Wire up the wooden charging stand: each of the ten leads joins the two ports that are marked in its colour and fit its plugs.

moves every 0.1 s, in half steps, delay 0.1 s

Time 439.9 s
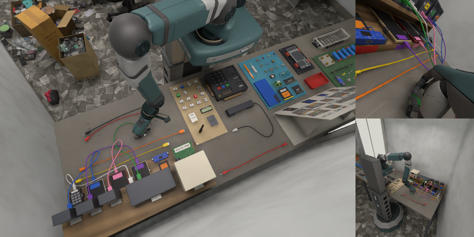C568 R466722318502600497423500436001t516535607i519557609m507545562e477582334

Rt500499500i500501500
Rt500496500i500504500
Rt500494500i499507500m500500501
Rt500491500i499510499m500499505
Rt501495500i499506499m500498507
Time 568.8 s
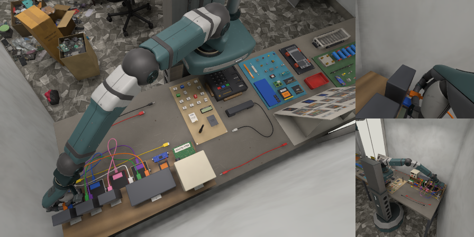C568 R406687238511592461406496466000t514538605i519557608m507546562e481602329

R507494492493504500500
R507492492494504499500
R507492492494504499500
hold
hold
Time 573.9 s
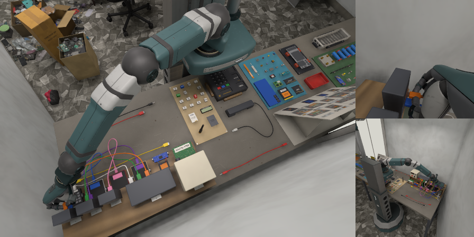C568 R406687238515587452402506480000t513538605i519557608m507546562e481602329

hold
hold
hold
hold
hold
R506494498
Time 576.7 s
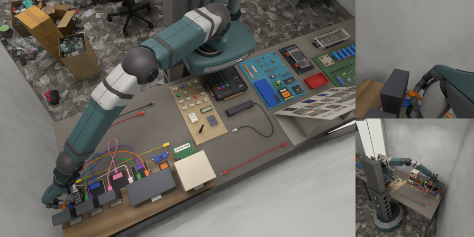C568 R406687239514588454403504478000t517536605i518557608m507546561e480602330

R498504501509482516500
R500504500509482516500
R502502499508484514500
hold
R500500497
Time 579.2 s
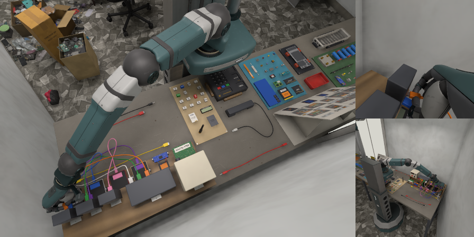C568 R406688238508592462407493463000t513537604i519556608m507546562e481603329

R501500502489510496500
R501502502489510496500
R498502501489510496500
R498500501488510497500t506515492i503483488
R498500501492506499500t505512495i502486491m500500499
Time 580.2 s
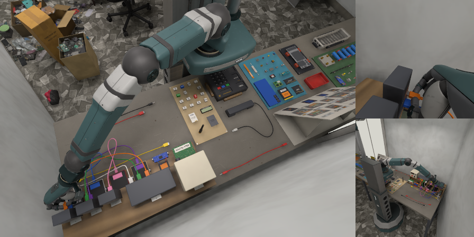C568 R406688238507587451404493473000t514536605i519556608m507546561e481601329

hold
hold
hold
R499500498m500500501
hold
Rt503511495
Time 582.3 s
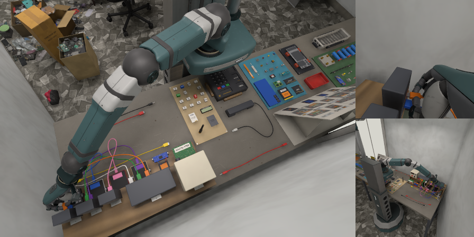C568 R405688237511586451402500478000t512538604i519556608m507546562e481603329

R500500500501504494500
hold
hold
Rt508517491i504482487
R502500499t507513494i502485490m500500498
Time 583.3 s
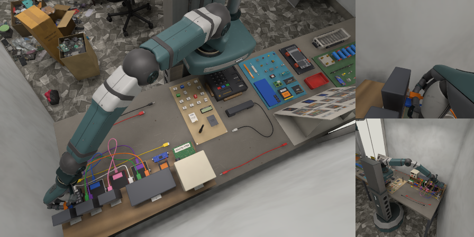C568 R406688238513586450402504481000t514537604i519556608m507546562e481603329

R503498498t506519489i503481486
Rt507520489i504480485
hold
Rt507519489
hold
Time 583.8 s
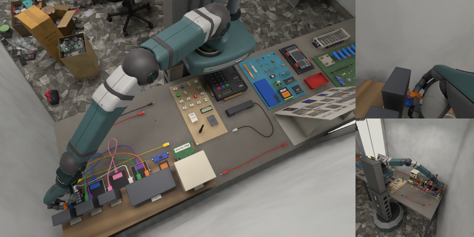C568 R406688238513586450402504481000t514537604i519556608m507546562e481603329

hold
R503498498
hold
R505496496
R506494495
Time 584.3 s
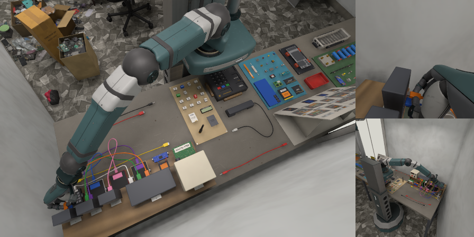C568 R406688238514586450402504481000t514537604i519556608m507546562e481602329

R506494495501498502500
R508494494
hold
R507494492
hold
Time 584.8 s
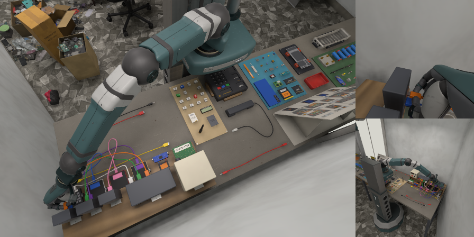C568 R407688238514586451402504480000t513538604i519556608m507546562e481602329

R510496493
hold
hold
R505496494
R504498495
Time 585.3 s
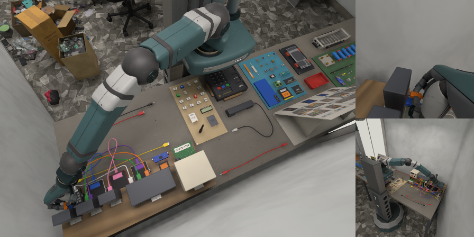C568 R407688237514586451402505480000t513538604i518557608m507546562e481602329

R502500499
R498500501
R500502503500500500500
R498502504
R497500502
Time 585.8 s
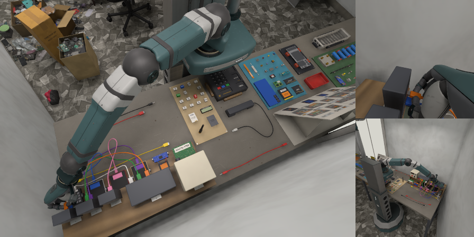C568 R406688238514586451402504481000t514538604i518557608m507546562e481602329

R494500502500500500500
R492500503
Rt505517490i504481487
R498500501500500500500t505514493i504484490
Rt504510495i503487492m500500499
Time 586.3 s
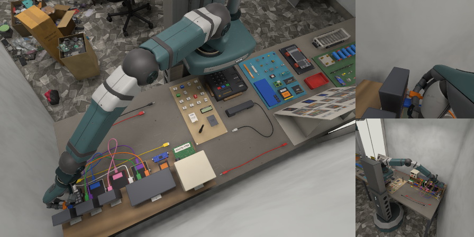C568 R405688238513586451402504481000t515537604i519557608m507546562e480603329

Rt504507497i502490494
Rt503508496
R504500499m500500501
hold
R503500498
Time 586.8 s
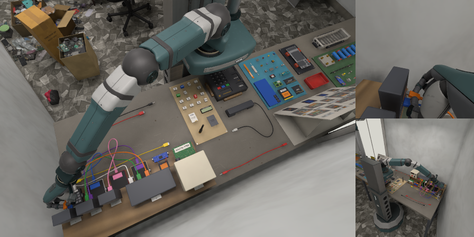C568 R406688238513586451402504481000t515536605i519556608m507546562e480603329

hold
R500500497
R502500496
hold
Rt503510495i502489493
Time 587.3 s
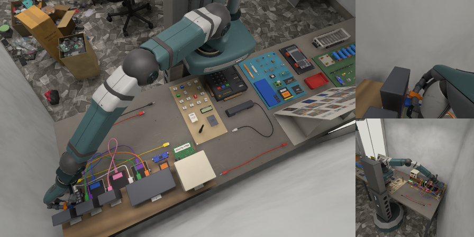C568 R406689238513586450402504481000t515536605i519556608m507546562e480603329

Rt503512494i503487492
Rt503515492i503485490
Rt504517491i504483489
Rt504519489i504481487
Rt505520488i505480485
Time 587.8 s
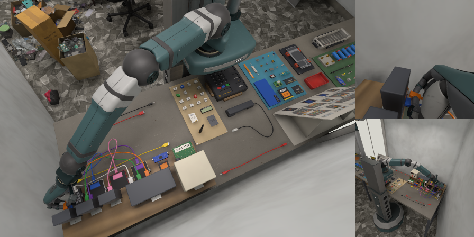C568 R406689238513586450402504481000t515537604i519556608m507546562e480603329

hold
R501500502
R502498503
hold
Rt504516491i504482488
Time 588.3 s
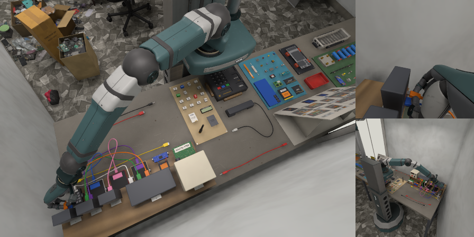C568 R406688238513586451402504481000t514537604i519556608m507546562e481603329

Rt503512494i503486491m500500499
Rt503508496i502489494
Rt503508497i502490495
Ri502490494
R500500497
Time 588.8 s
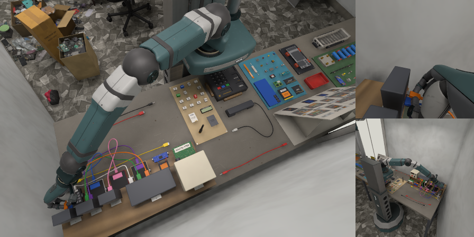C568 R406688238513586451402504481000t514536605i519557608m507546561e481602329

hold
Rt502510495i502489493m500499501
R502500496t503513494i503487492
Rt503515492i503485490
Rt504516491i504483489
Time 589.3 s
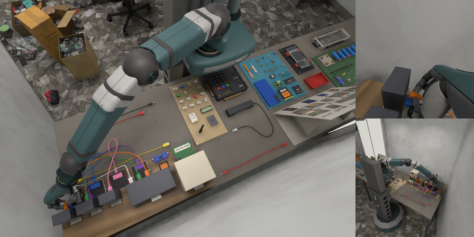C568 R406688238514586450402504481000t514537604i519556608m507545562e481603329

Rt505518489i504481487
R502500499501498502500t505519488i504480485
hold
R502500499500500500500t505518489
Rt506518490
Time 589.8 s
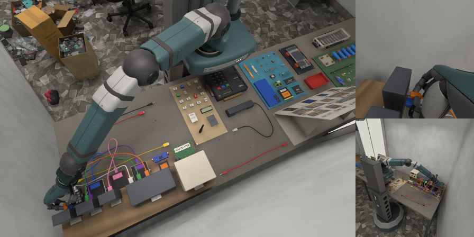C568 R406689237514586451402504480000t512538603i519556608m507545562e481603329

hold
hold
hold
R498500501
R497500500
R497500500t507516492i504481486
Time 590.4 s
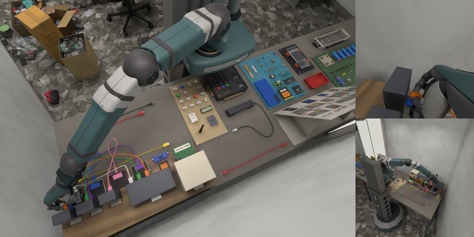C568 R406688237514586451402504480000t512539603i519556608m507545562e481604329

R497500500t506512495i503484490m500501499
R497498500t506508497i502487492
R497498500t505506498i502490494
Rt505508497i502489493
Rt505511495i502487491m500500501
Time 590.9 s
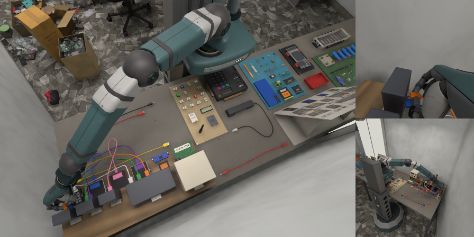C568 R406688237513586451402504480000t513537604i520556608m507546561e480604329

Rt505513494i502485490
Rt506515492i504483488
Rt506517491i504482487
Rt507519489i504480485
hold
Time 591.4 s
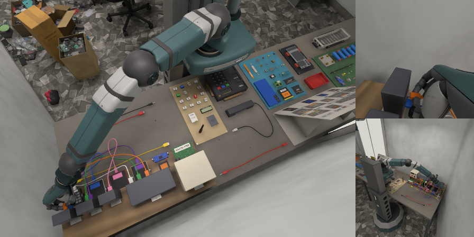C568 R406688237513586451402504480000t512537603i519556608m507546562e480604329

R500498500500500503500
R500498500498498504500t507517491i504482487
R500496500498498504500t506513494i503485490m500500499
R502496499498498504500t506509497i502489493
R503496500498498504500t506511496i503488492
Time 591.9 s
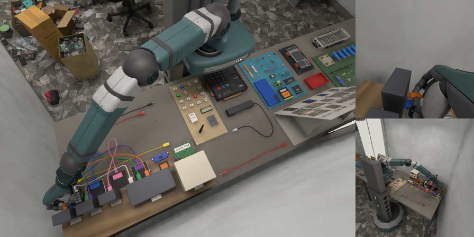C568 R405688237512586450402501479000t512537604i519556608m507546562e481603329

R504496499498498504500t506513494i503485490
R504498499t506516491i504484488m500500501
R504498499t506518489i504482486
R504498499t507520488i505480485
R504496499
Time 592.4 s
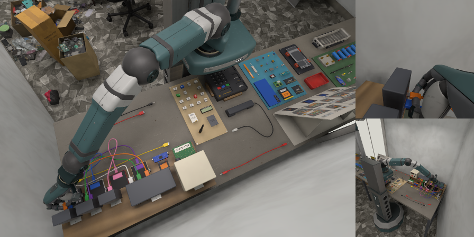C568 R406688237510585449402499479000t513537604i519556608m507546562e481602329

R504496499
hold
R504498499
hold
hold
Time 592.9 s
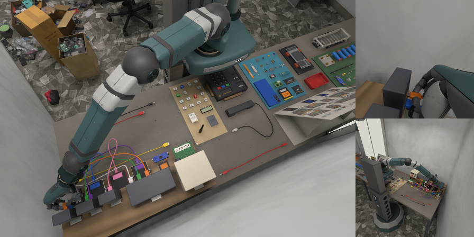C568 R406688237510585449402499479000t513537604i519556608m507546562e481601329

R506496498
R507496500
R509496498
R509496496501498502500
R511496494
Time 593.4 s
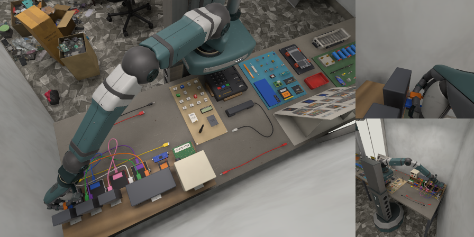C568 R406688237511585449402499479000t513537604i519556608m507546562e481601329

R512496493
R512496493
R511494492
R513494490
hold
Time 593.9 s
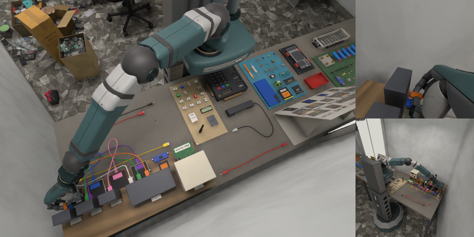C568 R407687237511585449402499478000t512538604i518557608m507546562e481600329

R511496494501498502500
hold
hold
hold
R508498497
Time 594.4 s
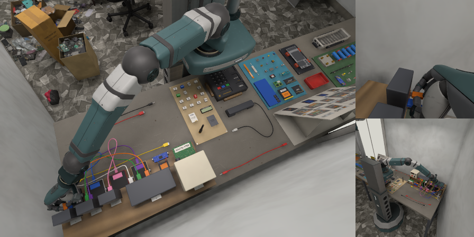C568 R407687237511585449403499478000t512539603i518558608m507546562e481600329

hold
hold
hold
hold
Rt508516491i505478484
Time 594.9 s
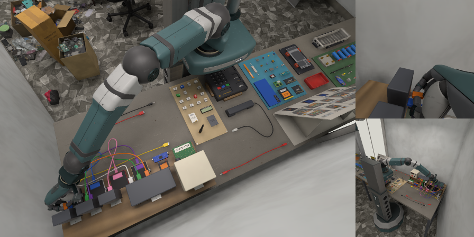C568 R408687237511585449403499478000t512539603i518558608m507546562e481600329

hold
R505498496
R503500498
R502500499504498502500
R501502502508496501500
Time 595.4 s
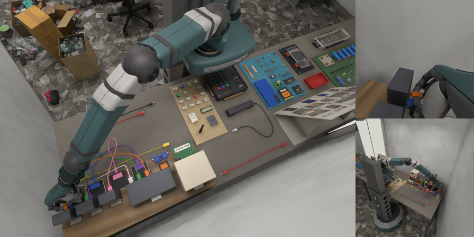C568 R407687237511586450403499477000t512539603i519557608m507546562e481600329

R498502501512494499500
R497502502515492496500
R496502501516492498500
R496502501513492498500
R496502501509494498500
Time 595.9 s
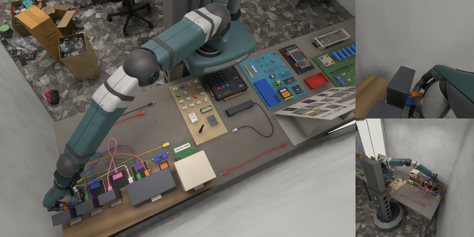C568 R407688237515591460404504471000t513539603i519557608m507546562e481605329

R497500502504498499500t507514493i504482487
Rt506511496i503485490m500500499
Rt505507498i502489493
R500500500t505507498i502490494
R502500499
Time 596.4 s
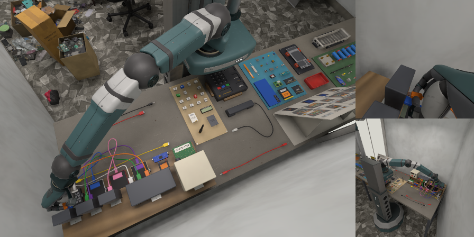C568 R406688238516592463405505470000t514537604i518557608m507546562e480606329

hold
hold
hold
R500498503499502498500t503510496m500499501
R500498503492510496500
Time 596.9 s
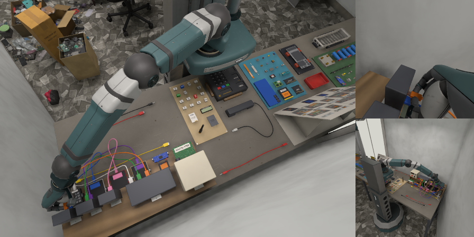C568 R407688238517592463405505470000t515536605i519557608m507546561e480606329

R500498503486516495500
R501500502489512496500
hold
R500500500498500501500
Rt502510495
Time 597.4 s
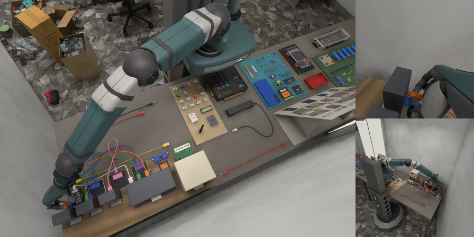C568 R407688238516588455403506478000t515536605i519557608m507545562e481603329

hold
hold
R502500499
hold
R502500496
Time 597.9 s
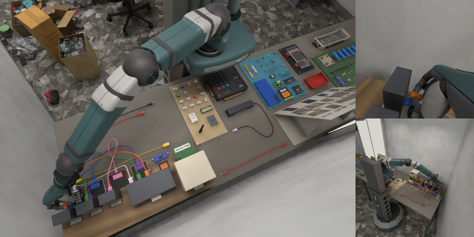C568 R407688238515588455403506478000t514536605i519557608m507545562e481603329

R502500496
R502500496
R502498496t503510495i502489493
Rt503512494i502487492
Rt504514492i503485490
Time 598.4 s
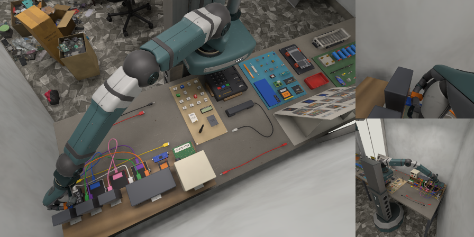C568 R407688237516588455403506478000t513537604i518557608m507545562e481604329

Rt504516491i503483489
Rt505517490i501482487
R502498499t506518490i502480485
Rt506514493i502483488m500501500
Rt506510496i502487492m500501499
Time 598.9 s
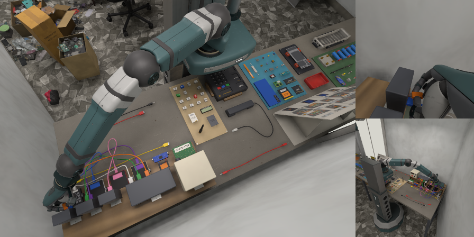C568 R407687237516588455403506478000t511539602i519556608m507545562e481604329

Rt506508497i502488493
R501500502t506511495i502485490
R501500504t507514493i504483488m500500501
R498500507t506516491i504481486
R496500511t506513494i503484489
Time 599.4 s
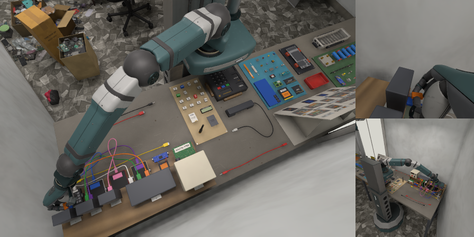C568 R407687237516588455403506478000t512538603i519556608m507546562e481603329

R496500511t505509497i502488493m500500499
Rt505507498i501491494
hold
Rm500500501
hold
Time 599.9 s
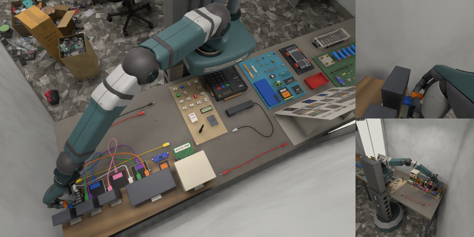C568 R406687239515588455403506478000t513537604i518557609m507546561e480602329

hold
R493496520500504500500
R484494542500506500500
R478492561500508500500
R475496574501508502500
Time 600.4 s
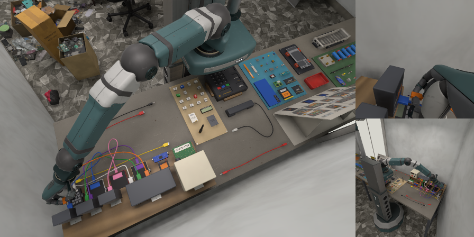C568 R404687245514588455402506481000t514537604i518557609m507546563e479596333

R472502586502508503500
R471510594502508503500
R472526593502508503500
R476544588502508503500
R481564574502506503500
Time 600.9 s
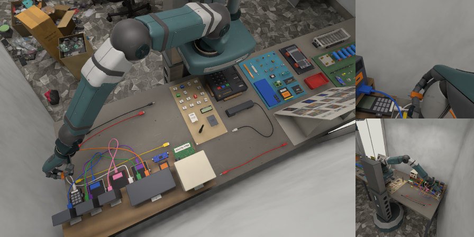C568 R397690268507589455401503489000t514537604i518557609m507546563e474589341

R482578563504504502500t502508496
R487586552504502502500
R490584543502502503500
R494578529
R496570515501500502500
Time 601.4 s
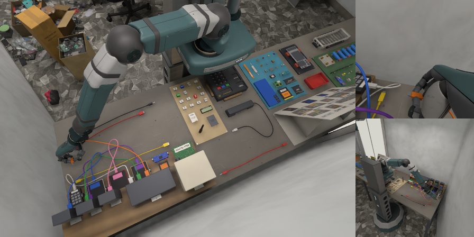C568 R393712283504590457400501493000t513537604i518557609m507546563e469602344

R501554504
R502536499
R500518497
R502506499
hold
